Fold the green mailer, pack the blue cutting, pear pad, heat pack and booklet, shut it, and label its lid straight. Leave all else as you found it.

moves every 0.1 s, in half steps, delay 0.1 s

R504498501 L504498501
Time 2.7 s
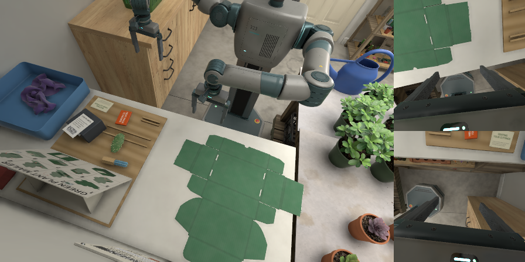C558 R444671467500600500407500537128e447591552 L522689387500600500407500537128e606620372

R504494501 L504494501
R504484501e497488497 L502484501e496488501
R501468503e497474497 L502470501e496474501
R501452503e497456497 L502454501e496458501
R503440503e499446496 L503442503e497448501
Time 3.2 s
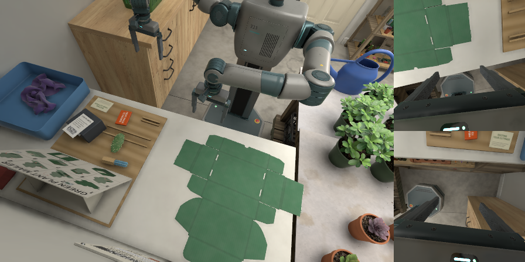C558 R444668467500600500407500537128e447587552 L522685387500600500407500537128e606616372

R504432501e501442496 L504432501e497440503
R504436501e501446496 L504434501e497444503
R502444501e499452496 L504442501e497450501
R501450503e497456497 L501450503e496456501
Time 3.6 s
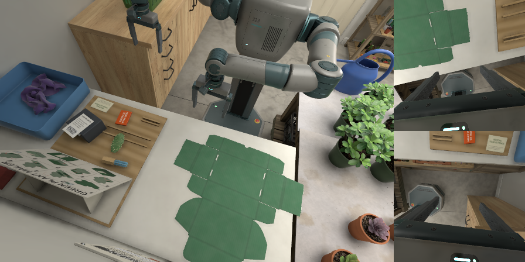C558 R444657467500600500407500537128e447578552 L522675387500600500407500537128e606606372

R502450501e497454497 L502452501e496454501
R504452501e497454497 L502452501e496454501
R504450501e497452495 L504450501e496454501
R503448503e497452497 L504450501e496454501
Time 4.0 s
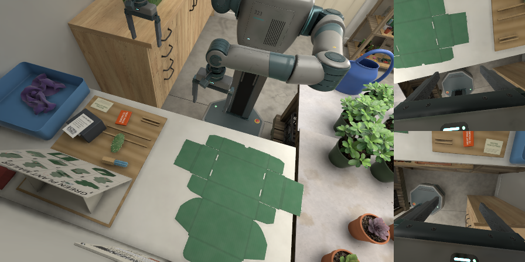C558 R444649467500600500407500537128e447569552 L522667387500600500407500537128e606598372

R503446503e497450497 L503448503e496452501
R504446501e497448497 L503446503e496450501
R504446501e497448495 L503444503e496448501
R504448501e497450495 L502448501e496450501
